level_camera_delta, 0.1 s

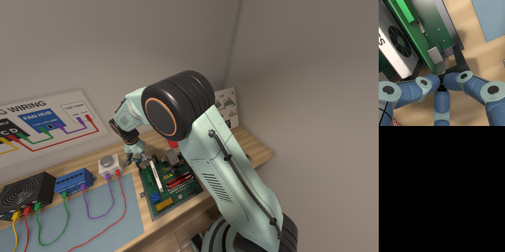R -252 585 350, 0 100 0, -88 0 48, 7, tips 0 -11 146, 11 4 146, -10 6 146. Base. Camera 697, 0 70 71, 100 0 0

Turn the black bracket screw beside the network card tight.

R500499501501556500493t500510495i486495492m512492492 B500500500
